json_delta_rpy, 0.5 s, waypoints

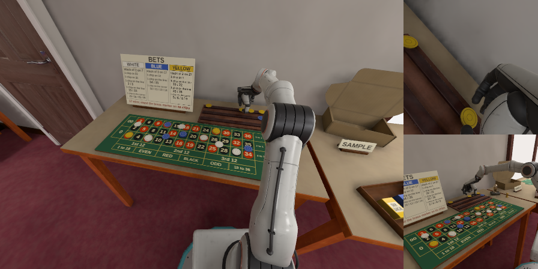R 835 -123 28, 1 0 -100, 100 10 1, 29, tips 23 32 155, 23 101 157, 9 62 105, -14 57 94, -30 56 84. Base. Camera 25 155 565, 73 -1 -69, -2 -100 0

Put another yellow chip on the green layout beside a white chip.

{"arm": {"position": {"x": -0.9, "y": -0.4, "z": -13.3}, "rotation": {"roll": 0.0, "pitch": 0.1, "yaw": 0.0}, "thumb": {"thumb_x": 0.0, "thumb_y": 1.0, "thumb_z": -0.5}, "index": {"index_x": -0.1, "index_y": -1.0, "index_z": -0.5}, "middle": {"middle_x": 0.0, "middle_y": 0.0, "middle_z": 0.1}, "ring": {"ring_x": -0.1, "ring_y": 0.7, "ring_z": -0.7}, "little": {"little_x": 0.2, "little_y": 0.2, "little_z": -0.2}}, "base": {"forward": -0.1, "left": -0.1, "turn_left": 0.0}}
